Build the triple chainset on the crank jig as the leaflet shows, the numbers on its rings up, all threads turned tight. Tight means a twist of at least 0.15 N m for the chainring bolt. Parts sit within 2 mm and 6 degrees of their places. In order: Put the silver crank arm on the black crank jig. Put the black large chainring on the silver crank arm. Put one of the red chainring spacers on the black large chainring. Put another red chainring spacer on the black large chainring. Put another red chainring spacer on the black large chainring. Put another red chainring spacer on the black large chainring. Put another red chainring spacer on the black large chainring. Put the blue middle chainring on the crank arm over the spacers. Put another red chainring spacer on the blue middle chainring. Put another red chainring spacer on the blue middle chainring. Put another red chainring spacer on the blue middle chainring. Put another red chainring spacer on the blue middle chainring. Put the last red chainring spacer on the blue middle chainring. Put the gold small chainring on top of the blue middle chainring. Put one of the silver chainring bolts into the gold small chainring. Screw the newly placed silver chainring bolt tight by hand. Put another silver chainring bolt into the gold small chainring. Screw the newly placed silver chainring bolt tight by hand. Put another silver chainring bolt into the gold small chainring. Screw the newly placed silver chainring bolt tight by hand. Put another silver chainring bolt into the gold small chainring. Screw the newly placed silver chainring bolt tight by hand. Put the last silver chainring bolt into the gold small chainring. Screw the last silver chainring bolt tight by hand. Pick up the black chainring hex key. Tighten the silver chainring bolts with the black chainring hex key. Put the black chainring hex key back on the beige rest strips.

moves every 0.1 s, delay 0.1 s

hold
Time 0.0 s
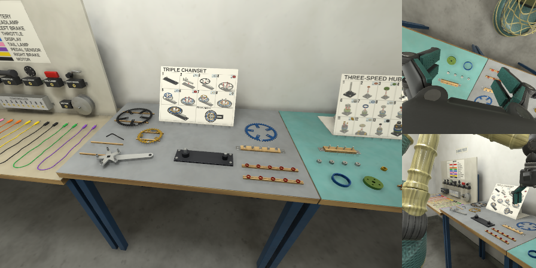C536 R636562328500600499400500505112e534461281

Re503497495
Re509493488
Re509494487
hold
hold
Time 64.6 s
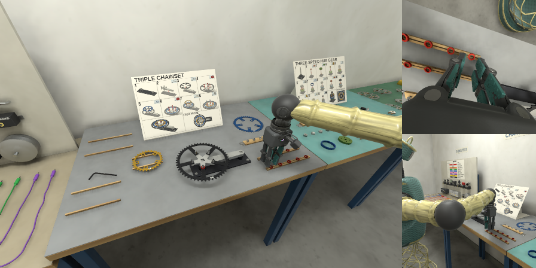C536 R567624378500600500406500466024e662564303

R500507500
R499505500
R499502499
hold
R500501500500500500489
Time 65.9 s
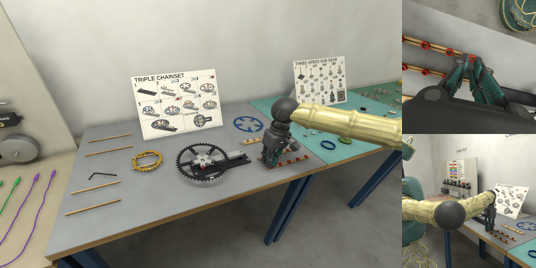C536 R567627378500600500406500466014e662564303

R498481499e499494500
R492469499e497491503
R483464499e492486509
R468468498e483482519
R453476497e474482529
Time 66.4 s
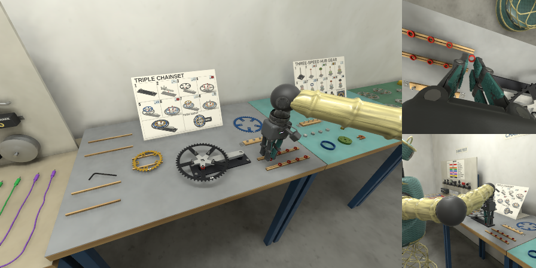C536 R562614377499600500406500467014e660561305

R443487497e469487535
R439495497e464490538
R437500496e461492538
R438500496501500500500e459491536
R442500497e459493533
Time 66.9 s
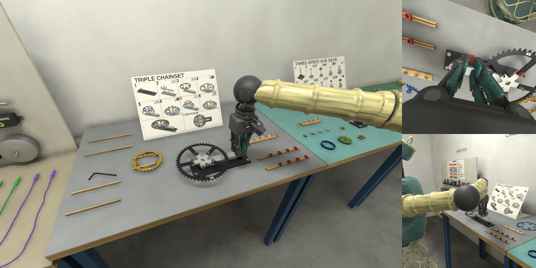C536 R531609375500600500406500466014e643553324

R448500497e463495528
R460502498e470497521
R473503498e479499514
R486505499
R496507500
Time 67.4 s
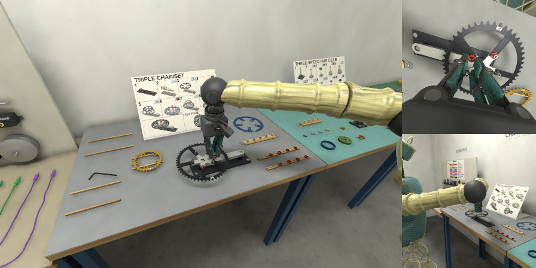C536 R509610374501600500406501466014e624550337

hold
hold
R500500499
hold
hold
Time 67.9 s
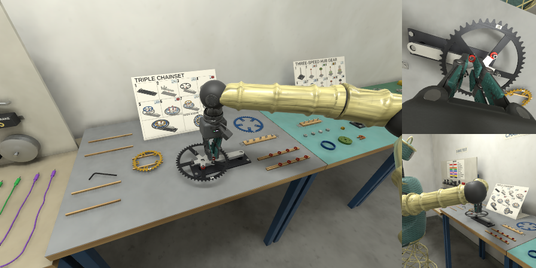C536 R509612374500600501406500466014e624551338

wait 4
R500501501
R500502501
R500503501
hold
R500502500
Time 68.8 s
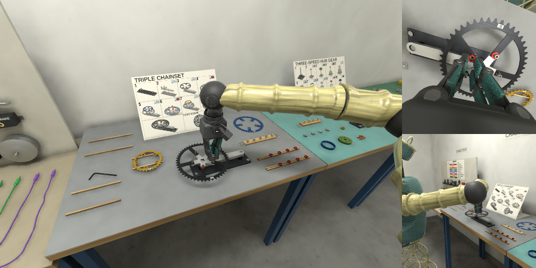C536 R509613374500600501406500466014e624551338

hold
R500502500
R500503500
R500504500
R500504500
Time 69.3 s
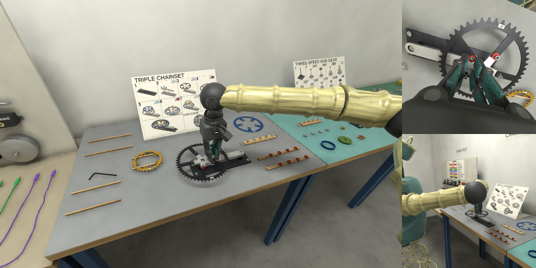C536 R509614374500600500406500466014e624552338

R500505500
R499505500
R499503500500500500510
R500501500500500500507
R500500500
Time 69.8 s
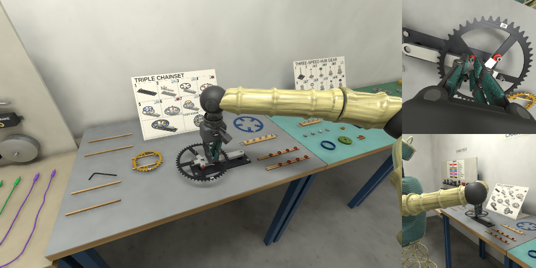C536 R509616374500600500406500467018e624552338

hold
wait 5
R500490500
R503480501
R519478506e514494489
R537484512e526501482
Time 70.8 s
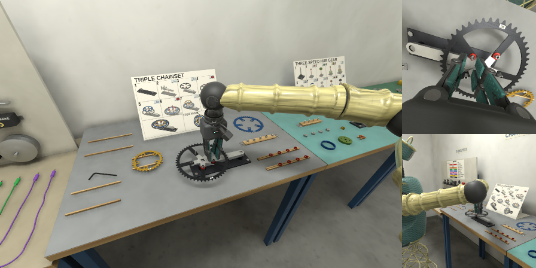C536 R509613374500600500406500466021e624550337

R554492517e535505475
R561497520e539508471
R564500521e537509470
R564501521499500500503e533509471
R564500521e530509472
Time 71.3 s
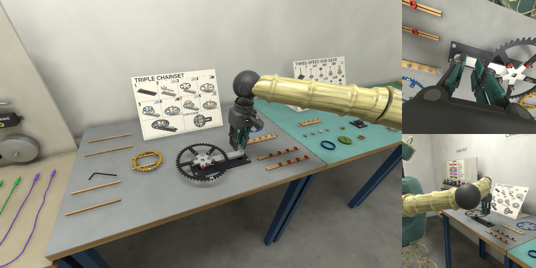C536 R538607384500600500406500466021e643553324

R564501521e527509473
R557508519e522510477
R548517516e517511482
R528527510e510514491
R510533504e504513498
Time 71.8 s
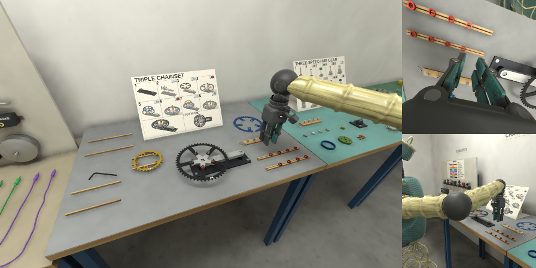C536 R570611394499600499406499467024e656558310

R500530500e501511501
R498521499e500509502
R499510499e500504501
hold
R499500500
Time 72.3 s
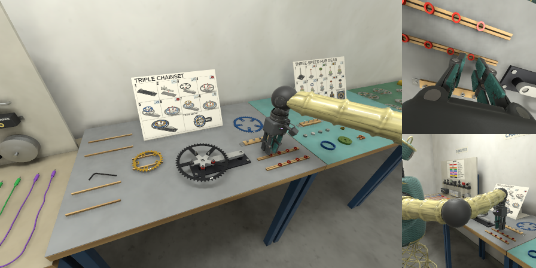C536 R572625395500600500406500466024e657564310

hold
hold
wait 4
R500503500500500500497
R500507501
R500507501
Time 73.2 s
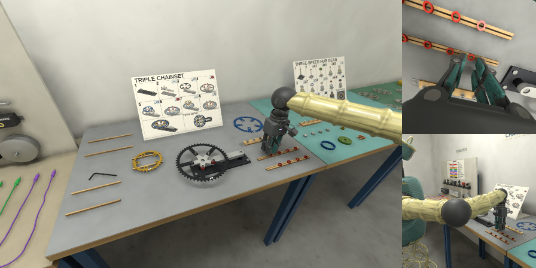C536 R572626395500600500406500467022e658564310

R499505500
hold
hold
R500500500500500500489
hold
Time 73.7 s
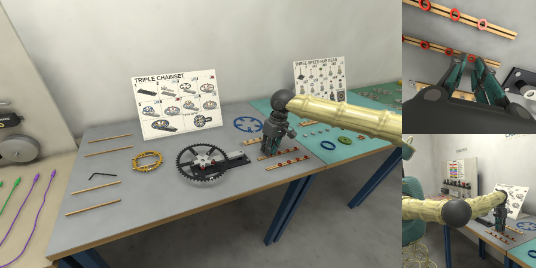C536 R572627396500600500406500467021e657565310

hold
hold
hold
R499500500500500500495
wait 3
R499491499
R498481499
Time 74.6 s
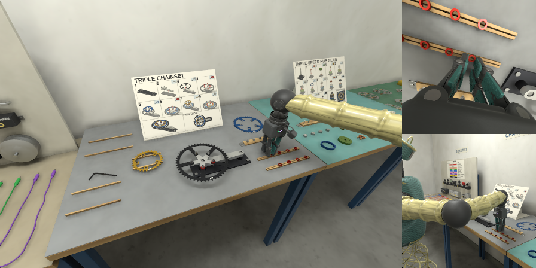C536 R572627396500600500406499467014e657565310

R492469498e497491502
R484462496500499499500e493487506
R468467492e487483512
R453476488500498500500e481485519
R444488485500498500500e477491524
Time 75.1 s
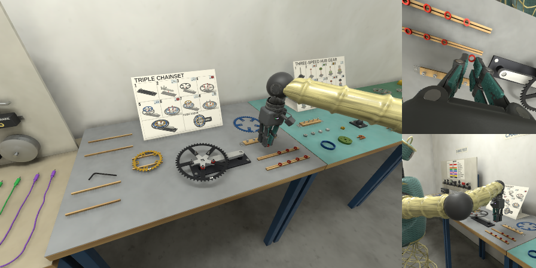C536 R562611393500600500406500466014e654558313

R439497485500498500500e473492527
R438501484500498500500e469492529
R438500484500498501500e466492529
R439499484500498501500e465493528
R438500484500497501500e461494529
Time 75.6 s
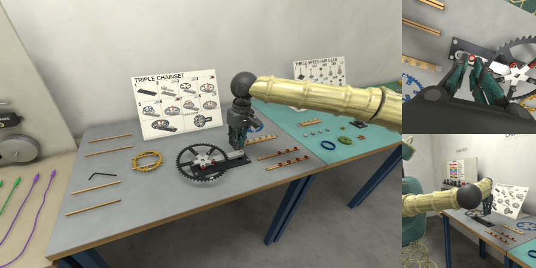C536 R530609384501600500408501462014e639553327

R439500485e459493528
R439500484500498500500e457493527
R443500485500498500500e457494524
R448500487500498501500e461495520
R460501490500498501500e469498515
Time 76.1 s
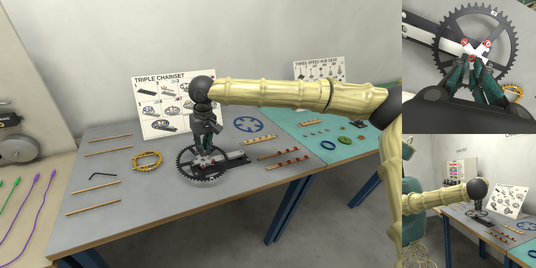C536 R498609376501600500409501458014e616549342

R472503492e477501511
R487506496
R497507499
hold
R500501500
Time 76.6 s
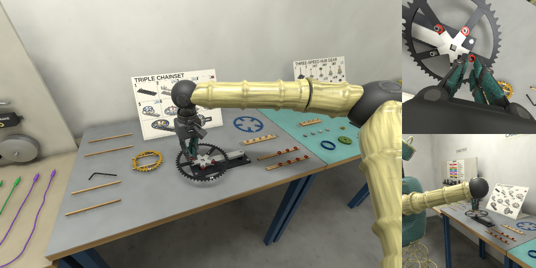C536 R488612373500600500410500457014e605549347

hold
hold
hold
R500500500
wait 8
R500501500
R500502500
R499503500
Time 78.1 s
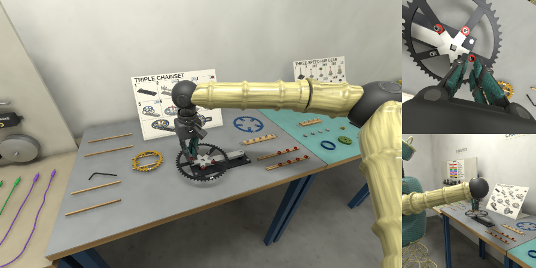C536 R488612373500600500410500457014e605549347

R499502500
R500502500
R500502500
R500503500
R499504500
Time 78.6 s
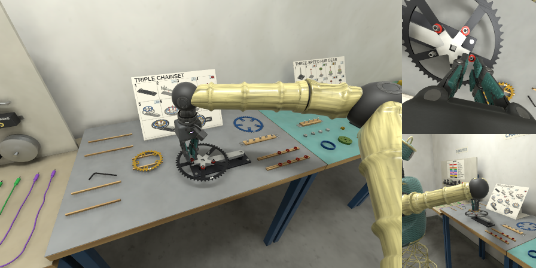C536 R488613373500600500410500457014e605549347

R499505500
R500506500
R500504500500500500510
R500502500500500500507
hold
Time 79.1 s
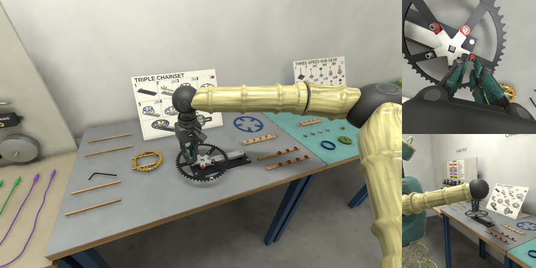C536 R488616373500600500410500457020e605550348

hold
hold
hold
R500490500e501497499
R503481500e503494497
R517480501e516493491
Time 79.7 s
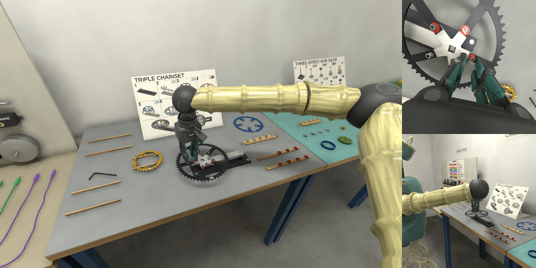C536 R488614373500600500410500457021e605550347

R534484502500501500500e531495484
R551490504500502500500e544499477
R562496506500502500500e550505472
R564500506499502500500e551508469
R565500505499502500500e549507466
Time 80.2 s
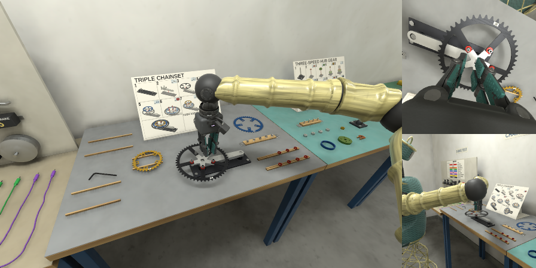C536 R508607375500600501409500459021e623549338

R566500506500503499500e547507464
R565499505e543509464
R564500505500502499500e539510464
R564500506500502500500e537509462
R565500506500502500500e534510462
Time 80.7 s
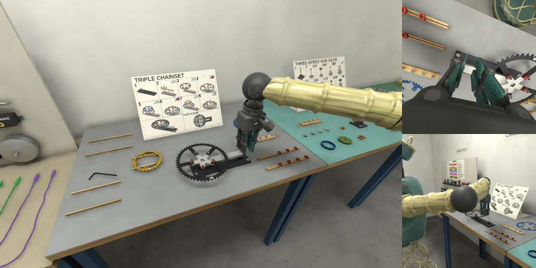C536 R540607378500600500408500462021e649554318

R563501506500502499503e530511464
R555510505499502499500e524510469
R543520503499502499500e518511476
R524528503e511513487
R508532502e505513496
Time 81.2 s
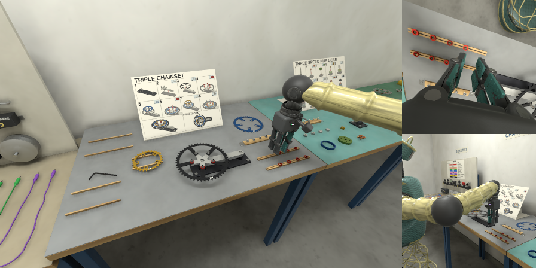C536 R573610381499600500406499466024e664560300

R500528500e501511501
R499519500
R499508499
R499502500
hold
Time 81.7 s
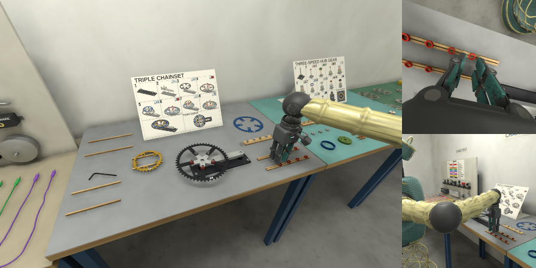C536 R578624382500600500406500466024e665565299

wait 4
R499499499
hold
R499499500
hold
R499500500
hold
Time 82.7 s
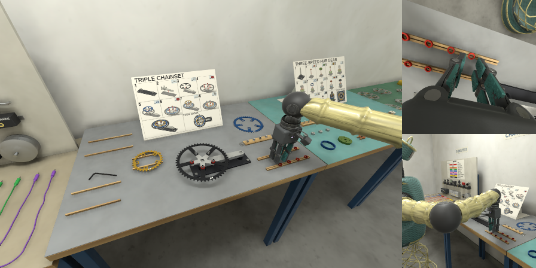C536 R577624382500600500406500466024e665565299

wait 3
R500504499500500500497
R500508499
R500508499
R500505500
hold
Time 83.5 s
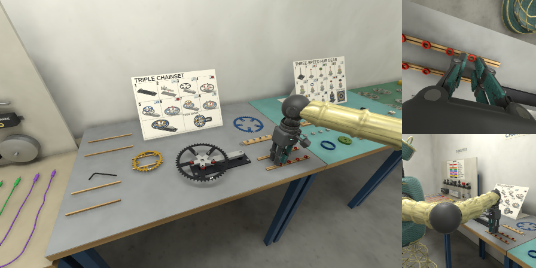C536 R577627381500600500406500466021e665565299

hold
R499500500501500500488
hold
R499500499500500500500
hold
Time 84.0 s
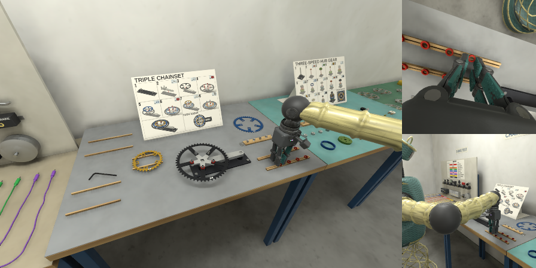C536 R577627381500600500406500466014e665566299

hold
R500500500
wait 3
R499491500
R498481500
R492469500e496490504
R483463501e492488510
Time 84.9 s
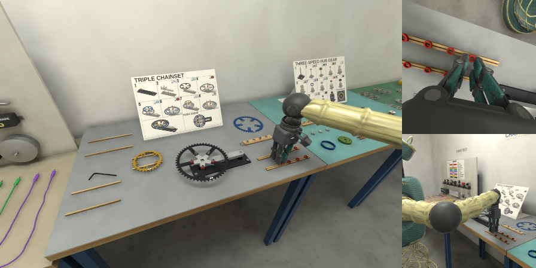C536 R577623381500600500406500466014e665564298

R467468502e484485521
R452477503e476485531
R442488504e469488538
R438496504e464488540
R436500504e462490540
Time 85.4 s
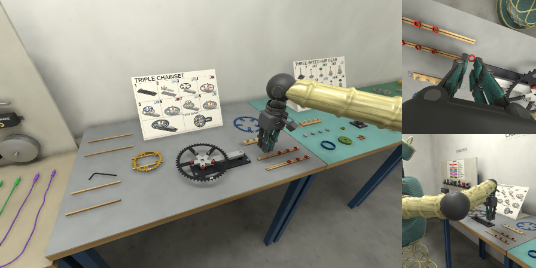C536 R561609382500600500406500466014e655557311

R436500504e459492539
R437500504e459493536
R438500504e456494535
R442500504e457495531
R448500503e460495526
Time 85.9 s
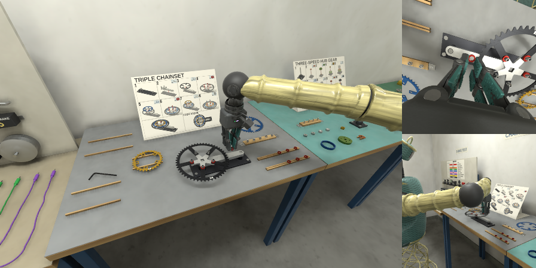C536 R527609384501600500406500466014e632552333

R460501502e469497519
R472503501e478500513
R486506500e489503507
R496507500e497505503
R500505500
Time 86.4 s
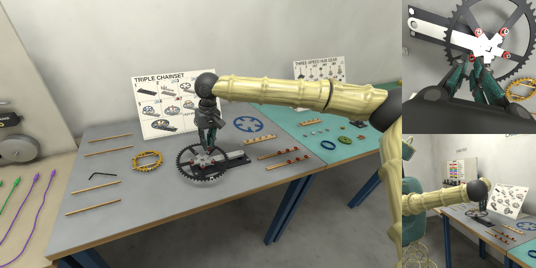C536 R504610385500600500406500466014e617550342

hold
hold
hold
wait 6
R500500500
R500502501
